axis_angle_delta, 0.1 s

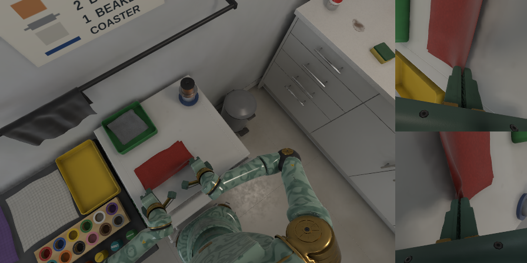R 443 -146 883, 67 -1 -74, 74 0 67, 2. L 442 76 883, 66 -1 -75, -75 0 -66, 3. Base. Camera 307 -72 1795, 25 -18 -95, -58 -82 0

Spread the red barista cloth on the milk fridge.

right position: -0.6 0.0 -0.6; rotation: -0.23 -0.97 -0.08 0.6; gripper: 0.0
left position: -0.6 0.0 -0.6; rotation: 0.14 -0.99 -0.01 0.8; gripper: 0.4
base: 0.0 0.0 0.0
